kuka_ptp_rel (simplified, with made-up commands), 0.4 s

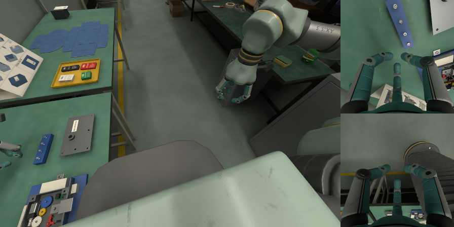R joints 105 71 -93 130 -119 118 56, 352 -330 169, 0 0 -100, -81 59 0, 35, tips 0 -26 147, 22 13 147, -22 13 147. L joints 102 81 -107 111 -122 103 -91, 379 462 82, -2 0 -100, 3 -100 0, 21, tips 0 18 146, 16 -10 147, -16 -9 147. Torso joints 313. Base. Camera 93 -21 537, 54 -17 -82, -29 -96 0

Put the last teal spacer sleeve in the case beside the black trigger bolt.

R: PTP_REL {A1 -0.02, A2 -0.03, A3 -0.02, A4 -0.07, A5 -0.01, A6 -0.02, A7 -0.04}
L: PTP_REL {A1 -1.05, A2 6.61, A3 2.28, A4 -15.30, A5 -0.93, A6 1.13, A7 -20.70}
